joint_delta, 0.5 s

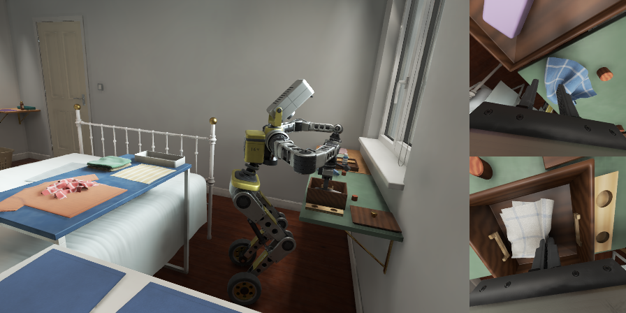R joints 99 86 -95 140 -86 92 -104, 276 -296 817, 0 0 -100, -36 -93 0, 3. L joints 97 45 -95 75 -70 100 -120, 478 257 847, -26 -14 -95, 47 -89 1, 37. Torso joints 256. Base. Camera -203 -1508 1287, 2 97 -26, 100 0 6

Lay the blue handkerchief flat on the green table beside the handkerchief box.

R501579528505514528429511 L496488498471490510448500 B500500500
